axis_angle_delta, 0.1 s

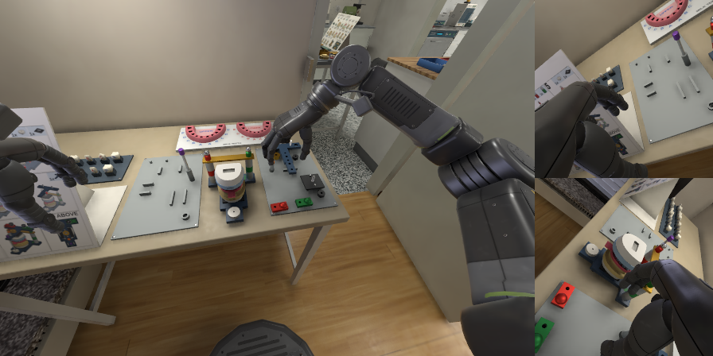R 510 -149 951, -1 1 -100, 1 100 1, 72, tips 15 4 124, 24 91 126, 6 90 125, -9 40 66, -21 39 59. L 394 248 1013, 1 0 -100, -99 -17 -1, 74, tips 15 -2 124, 24 -91 126, 7 -92 125, -10 -40 66, -21 -39 59. Base. Camera 173 -17 1246, 67 -16 -72, -20 -98 4

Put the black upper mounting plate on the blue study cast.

right position: 0.1 -5.5 -1.5; rotation: -0.75 -0.63 0.22 0.2; gripper: 7.2; thumb: 0.0 -0.1 0.0; index: 0.0 0.0 0.0; middle: 0.0 0.0 0.0; ring: 0.0 0.0 0.1; little: 0.0 0.0 0.0
left position: 0.0 0.0 0.0; rotation: 0.97 0.22 0.13 0.1; gripper: 7.5; thumb: 0.0 0.0 0.0; index: 0.0 0.0 0.0; middle: 0.0 0.0 0.0; ring: 0.0 0.0 0.0; little: 0.0 0.0 0.0
base: 0.0 0.0 0.0
